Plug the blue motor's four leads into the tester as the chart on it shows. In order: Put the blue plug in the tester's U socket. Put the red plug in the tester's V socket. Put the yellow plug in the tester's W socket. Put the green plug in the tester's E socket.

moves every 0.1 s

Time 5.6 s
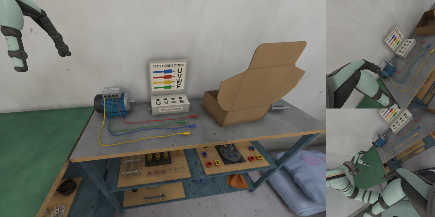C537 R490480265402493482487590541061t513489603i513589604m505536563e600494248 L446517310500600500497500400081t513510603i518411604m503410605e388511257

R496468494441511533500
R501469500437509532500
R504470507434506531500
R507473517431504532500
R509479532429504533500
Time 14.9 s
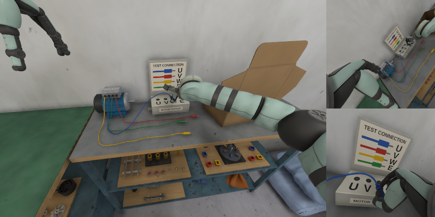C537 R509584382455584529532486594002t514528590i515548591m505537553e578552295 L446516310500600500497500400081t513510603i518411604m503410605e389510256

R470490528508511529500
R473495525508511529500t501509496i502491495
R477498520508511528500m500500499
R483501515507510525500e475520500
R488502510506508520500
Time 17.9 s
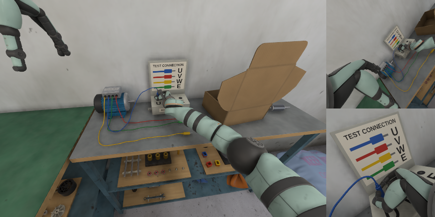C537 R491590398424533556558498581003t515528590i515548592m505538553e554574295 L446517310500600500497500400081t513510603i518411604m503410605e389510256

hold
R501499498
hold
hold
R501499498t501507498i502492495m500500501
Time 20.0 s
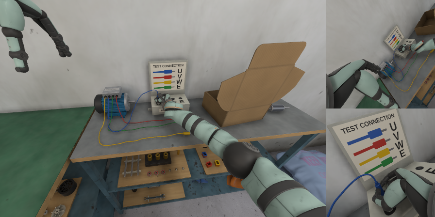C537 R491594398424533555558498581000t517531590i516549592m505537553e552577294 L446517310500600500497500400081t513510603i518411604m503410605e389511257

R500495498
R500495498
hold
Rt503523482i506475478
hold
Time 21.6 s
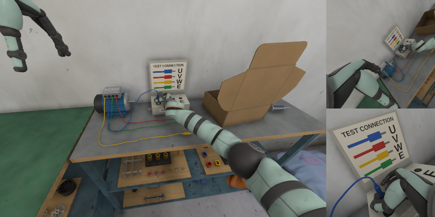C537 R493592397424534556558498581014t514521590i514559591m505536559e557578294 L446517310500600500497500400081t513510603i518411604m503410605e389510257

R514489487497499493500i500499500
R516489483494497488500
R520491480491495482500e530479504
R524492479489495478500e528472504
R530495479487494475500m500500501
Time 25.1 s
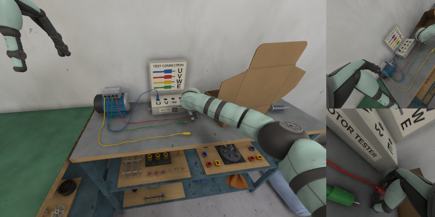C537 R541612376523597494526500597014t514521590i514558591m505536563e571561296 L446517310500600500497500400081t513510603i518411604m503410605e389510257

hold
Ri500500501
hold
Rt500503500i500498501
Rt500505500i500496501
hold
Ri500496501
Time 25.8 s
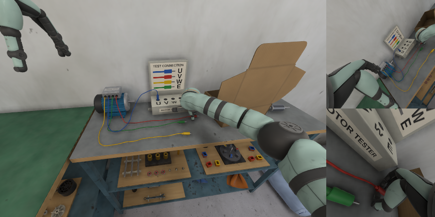C537 R541612376523597494526500597009t514524590i515555591m505536563e571561297 L446517310500600500497500400081t513510603i518411604m503410605e389511257

Rt500502500i500496501
Ri500496501
Rt500502500i500496500
Rt500502500i500495500
Rt500501500i500498500
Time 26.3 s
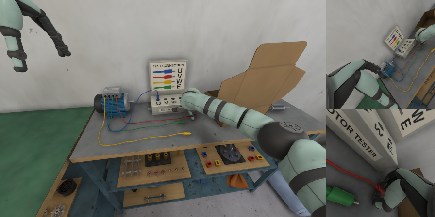C537 R541612376523597494526500597004t514527590i515550591m505536563e571561297 L446517310500600500497500400081t513510603i518411604m503410605e389511257

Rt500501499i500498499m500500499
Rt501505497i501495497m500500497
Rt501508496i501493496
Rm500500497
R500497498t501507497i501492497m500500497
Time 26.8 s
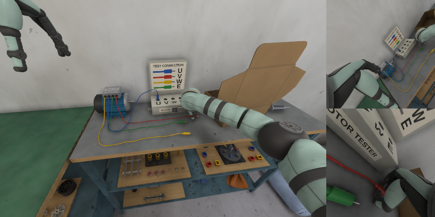C537 R541612376523597494526500597002t515529589i515549590m505536560e571561296 L446517310500600500497500400081t513510603i518411604m503410605e388510257

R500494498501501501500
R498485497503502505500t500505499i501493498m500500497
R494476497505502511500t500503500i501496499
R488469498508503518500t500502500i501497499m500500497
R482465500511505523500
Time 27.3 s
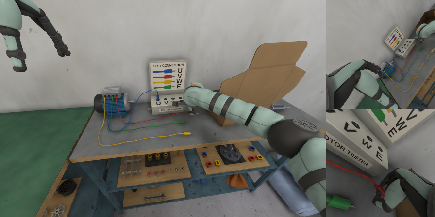C537 R537603376507600501530497595002t514528590i516548592m506536556e576558295 L446517310500600500497500400081t513510603i518411604m503410605e388510256

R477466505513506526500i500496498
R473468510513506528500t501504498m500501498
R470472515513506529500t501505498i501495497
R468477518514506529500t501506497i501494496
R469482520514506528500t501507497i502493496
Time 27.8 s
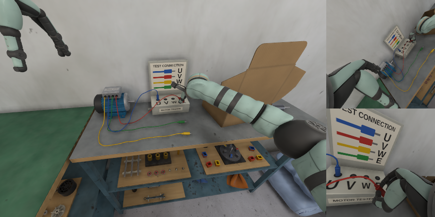C537 R520587384458587526543494590002t515528590i516548591m506537553e578559295 L446517310500600500497500400081t513510603i518411604m503410605e388510257

R471486520514506528500t501508496e485514502
R475491519514506528500e485518501
R480495517514506528500t501509497i501491496e484523500
R486499514513506525500e485526499
R491501511511505521500e485525498
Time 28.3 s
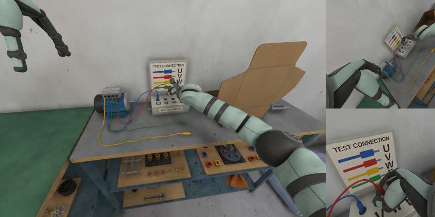C537 R506582395428548550556498583001t514529590i517548592m506537553e571569295 L446517310500600500497500400081t513510603i518411604m503410605e389510257

R495504507508503515500e486519498
R497504503505502508500e489512498
R499503501502501504500t502507497i500493496
R500503501t501504498i499495497
R500501501t501503499i499496498
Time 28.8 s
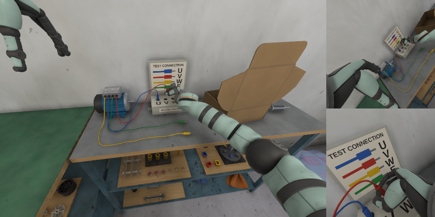C537 R504583398423532555558501581002t514529590i517548592m506537553e567575294 L446517310500600500497500400081t513510603i518411604m503410605e389510257

R499501500
hold
R501499499
R501499499
hold
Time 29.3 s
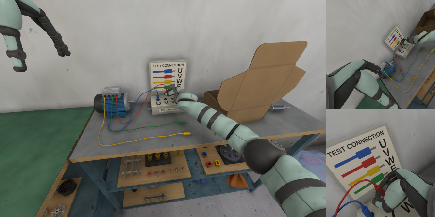C537 R504584399423532555558501581003t515528591i516548592m506537553e566575295 L446517310500600500497500400081t513510603i518411604m503410605e389510257

hold
hold
R500499499501500502500
R498501499501500504500
R496503500501500507500
R495504500501499510500
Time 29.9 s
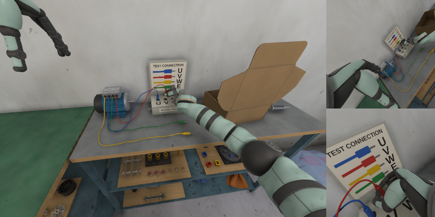C537 R503585399421527555558503581003t515528591i516548592m506537553e564577294 L446517310500600500497500400081t513510603i518411604m503410605e388510257

R496504500501499508500
R498504499500500506500
R500504499
R501504499
R501503498
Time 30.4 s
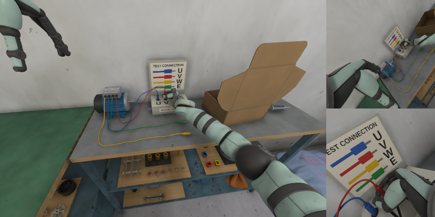C537 R501588400419519555557508582003t515528591i516548592m506537553e561580293 L446517310500600500497500400081t513510603i518411604m503410605e389510257

R501503498500500499500
R501501498500500496500
R502499498499499494500
R503499498499499493500
R502498498499499493500
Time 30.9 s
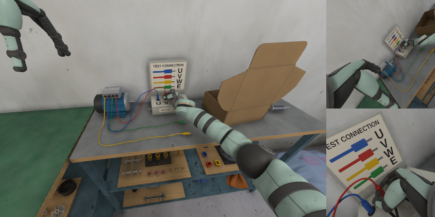C537 R502590400420526554557504582003t515528591i516548592m506537553e562578294 L446517310500600500497500400081t513510603i518411604m503410605e389510257

R502498498498499494500
R502499498499500496500
R502499498500500498500
R501498498i501496497
Rt501506498i501495497
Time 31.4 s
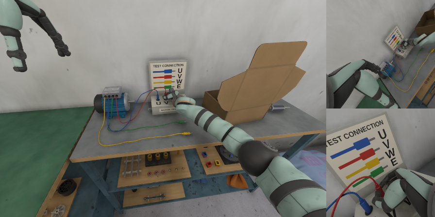C537 R502590400422532553556502583003t515527591i516548592m506537553e562576294 L446517310500600500497500400081t513510603i518411604m503410605e389510257

Rt500504498i500496497
Rt500506498i500495497m500500501
R501499498t501510495i502491494
R501501498t501514493i503487492
R500503498500500499500
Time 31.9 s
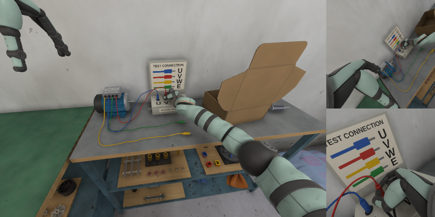C537 R502590400421532553556502583001t516529590i517548591m506537554e562577294 L446517310500600500497500400081t513510603i518411604m503410605e389510257

R500504498t501515492i502485490m500500499
R501506498t502517491i504483488
R501508498499501500500t502519489i505481486
R501508498t503521487i506479483
R501510498t503523485i506477480
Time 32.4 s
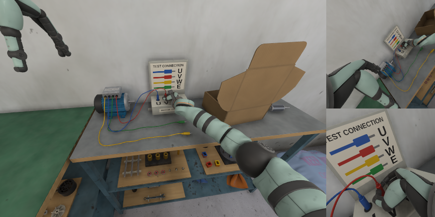C537 R501592400422533553557501582000t516530589i515548591m506537553e561578295 L446517310500600500497500400081t513510603i518411604m503410605e389511257

R501511498t503525481i506475478
Rt503525482
R502508499
hold
hold
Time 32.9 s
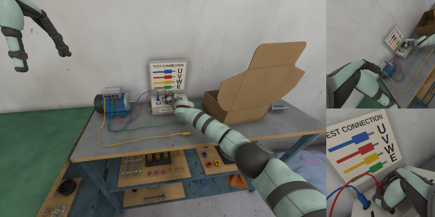C537 R501594400422533553557501582000t517532589i516549592m506537553e560578295 L446517310500600500497500400081t513510603i518411604m503410605e389511257

R502503498
R502500498e501497501
R502498498
R502496498
R502496498
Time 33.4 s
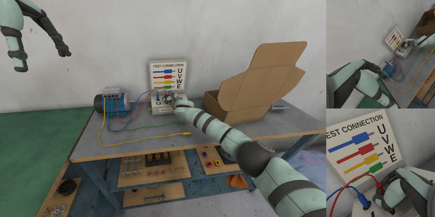C537 R501594400422534553557502582000t517532589i516549592m506537553e561577294 L446517310500600500497500400081t513510603i518411604m503410605e389511257

R502496498
Rt502521484i505477481m500501499
Rt502520486i505478483
Rt502517489i504481487
R502498498t501506497i501493497m500499501
Rt501500500i501500500m500499501
Rt500499500i500501500
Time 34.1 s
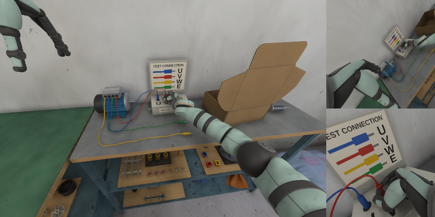C537 R502593400422533553557502582001t516530590i515549593m506537553e562577294 L446517310500600500497500400081t513510603i518411604m503410605e389510256

R501499498t500499499i500501499
Rt500499499i500502499
Rt500495500i500505499m500500501
R502497497t499488501i499512499m500499505
R505496495t498489501i498509499m500499506
R509494492500499499500t499493501m500499506
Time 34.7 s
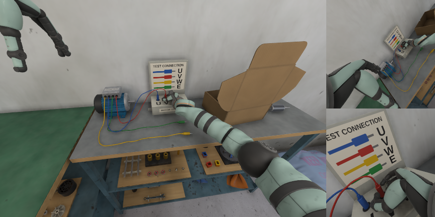C537 R502593399422533553557502582016t515519590i514560591m506536557e563577294 L446517310500600500497500400081t513510603i518411604m503410605e389510257

R511492490499499498500t499499500m500500505
R514490486498498493500
R515489482497496487500
R515490476495494481500
R515492471493492476500m500500501e529469500
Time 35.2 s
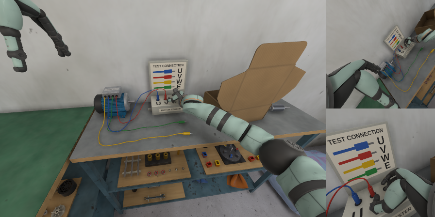C537 R510589391427550547552495585018t514518590i514561591m506536562e577573293 L446517310500600500497500400081t513510603i518411604m503410605e388511256

R515495467491491473500i500499500
R515497464491491472500
R514499461491491472500
R513502460491491471500
R512504461491491471500
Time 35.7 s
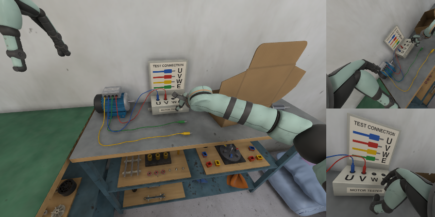C537 R518590371458586528533486593017t514519590i514560591m506536562e589558291 L446517310500600500497500400081t513510603i518411604m503410605e388510257

R511506462491491472500e502478499
R509509464491491472500e497480501
R508512467491491471500
R506515471491491471500
R504516476491491472500
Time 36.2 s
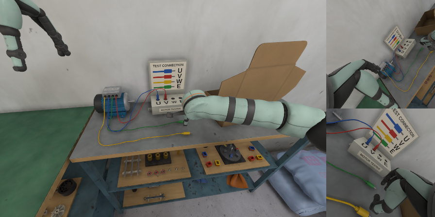C537 R525597352505599510510490599017t514519590i514560591m506536562e588548292 L446517310500600500497500400081t513510603i518411604m503410605e388510257

R503517482492492474500
R502516488493493478500
R501511493495495484500
R501506495497497490500
R501502497499499495500
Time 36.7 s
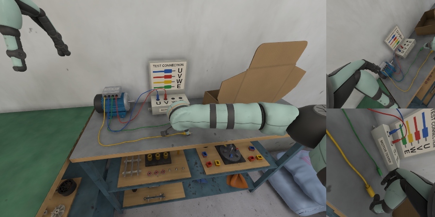C537 R527604346538592502497499600017t514519590i514560591m506536562e579548295 L446517310500600500497500400081t513510603i518411604m503410605e389510257

hold
hold
R500503499t500502500i500498500
R500508499t500504500i500496500
R501512499t500504500
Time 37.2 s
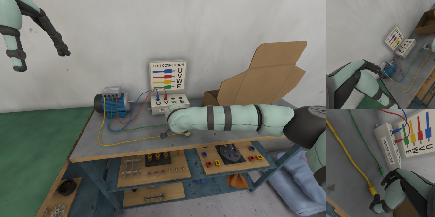C537 R527606346541591502496500600015t514520590i514559591m506536562e578549295 L446517310500600500497500400081t513510603i518411604m503410605e389510257

R501515499499500500500t500504500i500496500
R501512499i500496500
R501507499i500496500
Rt500502500i500496500
Rt500502500i500496501
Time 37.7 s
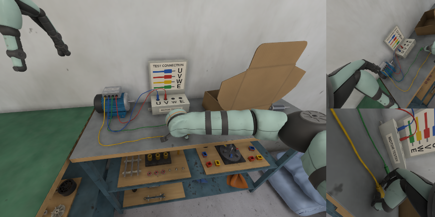C537 R527612346541591501496500600008t514524590i515553591m506536562e578552295 L446517310500600500497500400081t513510603i518411604m503410605e389510257

Rt500503500i500496501
Ri500496501
Rt500503500i500496501
Ri500496501
R501499498t501500500i500499500
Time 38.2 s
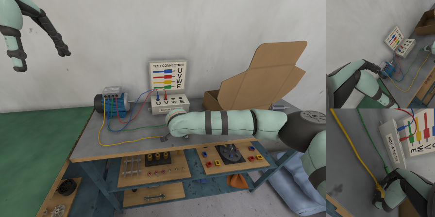C537 R527611347541591501496500600003t514527590i515549591m506536562e578552296 L446517310500600500497500400081t513510603i518411604m503410605e389510257

R501496498501501501500t501503498i501497498m500500498
R501488501502503505500t501507496i501494496m500500497
R500479504504504510500
R500472508506506517500t500504499i500496499m500500497
R500468514508509523500t500503499m500500497
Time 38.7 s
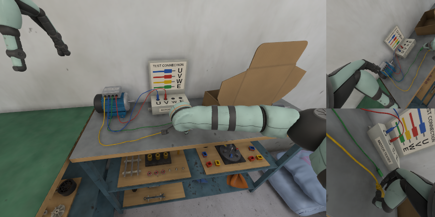C537 R526604349526596504503495600002t515528590i515548591m506536559e582549294 L446517310500600500497500400081t513510603i518411604m503410605e389510257

R499468523510511526500
R497471531511511527500i501496498m500500497
R497473537511511527500t501505498i501495497e504505499
R496476540511511527500t501506498i501494497m500500497e499508501
R495480542511511528500e494513503
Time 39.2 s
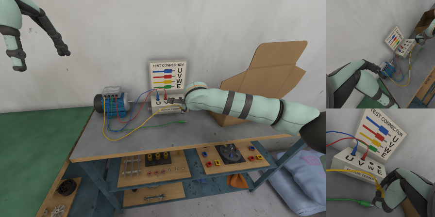C537 R523589367480595522530485594002t515528590i515548591m506536555e587551292 L446517310500600500497500400081t513510603i518411604m503410605e388510257

R494483543511511528500t501507497i502493496m500501498e489516504
R495487542512511528500t501508496i502492495e485518506
R494490540512511528500m500501499
R494495535511511527500t501509496i501491495
R495498529511511527500t501509497
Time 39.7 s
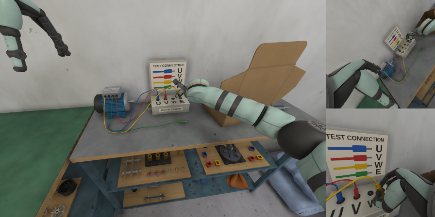C537 R518582390443568546555490583002t515528590i517548591m506538553e579560295 L446517310500600500497500400081t513510603i518411604m503410605e388510257

R496500521510510524500
R496502514508509520500
R497503508506506513500
R498503504504503507500
R499502502t501505498i499493496
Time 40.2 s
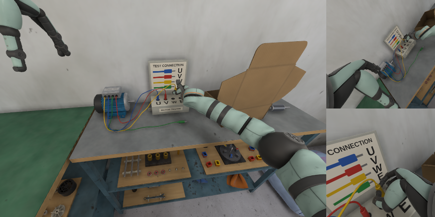C537 R516583399433542561567500574002t514529590i517548592m506538553e573569295 L446517310500600500497500400081t513510603i518411604m503410605e389510256

R500502501501501501500t501503499i499495497
R499502500
R499501500i501495498
R500500500
hold
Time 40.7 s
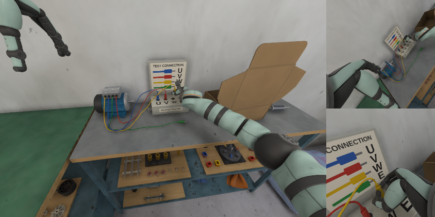C537 R515585400433541562568500573003t515528590i515548592m506538553e571570295 L446517310500600500497500400081t513510603i518411604m503410605e389510256

hold
hold
hold
R499501499501500501500
R497503500503500503500
R497504501504500504500
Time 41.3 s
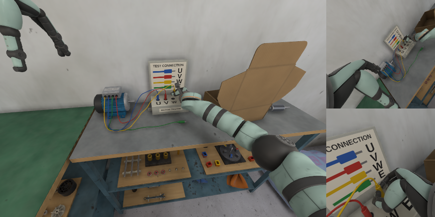C537 R514586401432537563568500573003t515528590i515548592m506538553e570572295 L446517310500600500497500400081t513510603i518411604m503410605e389510257

R497505501505500503500
R498505500503500502500
R500505499501500501500e493509498
R500504498e494509498
R501503498e494507499
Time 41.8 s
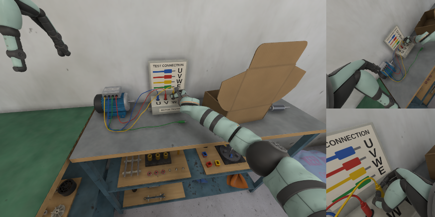C537 R513589401431533564568499574003t515528590i515548592m506538553e568576294 L446517310500600500497500400081t513510603i518411604m503410605e389510257

R501502498e495506499
R500501498e495505499
hold
Ri501495497
hold
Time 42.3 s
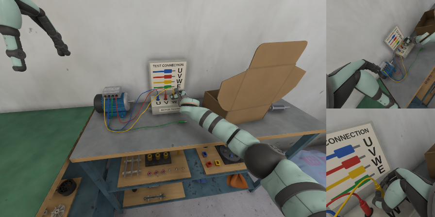C537 R513590401431533564568499573003t515528590i516548592m506538553e567578293 L446517310500600500497500400081t513510603i518411604m503410605e389510257

hold
R501500499t500508497i501492495m500500501
R501501499500500501500t501514493i502487491
R501503498499500501500t502520489i504482486
R500504498499500501500t503523485i505479482
